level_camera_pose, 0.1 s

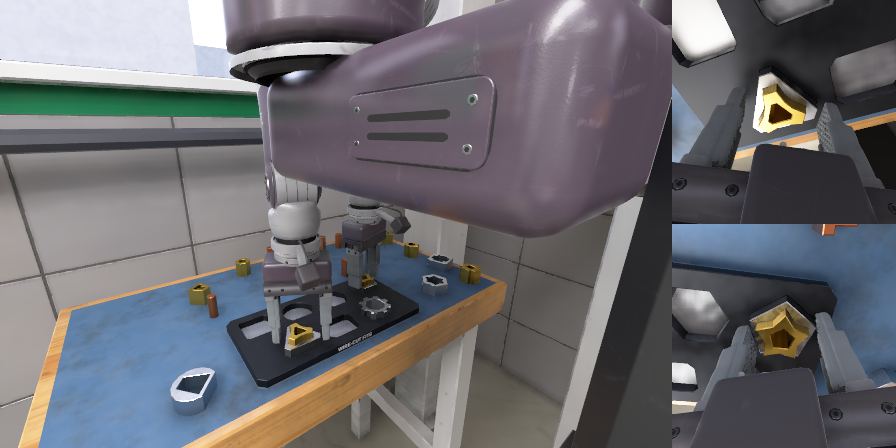R 55 294 582, 0 100 0, 61 0 79, 54. L -57 294 403, 1 100 -1, 100 0 9, 64. Base. Camera 1134, 0 29 96, 100 1 0
R514573395500600500561500579054 L486574351501600499600500509064 B500500500

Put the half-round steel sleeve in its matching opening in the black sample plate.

L486573351501600499600500509064
